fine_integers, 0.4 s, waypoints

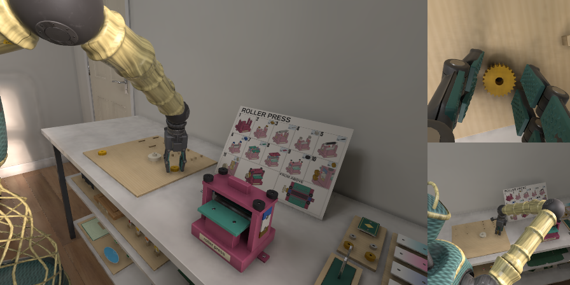R 751 -41 33, 0 17 -99, 100 0 0, 43. Base. Camera 634 -856 442, 30 89 -35, 95 -29 7
75055,-4098,3318,-21276,-21317,-1805,4331,0,0,0

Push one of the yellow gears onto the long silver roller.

75082,-4108,3268,-21310,-21346,-1690,1528,4,0,2
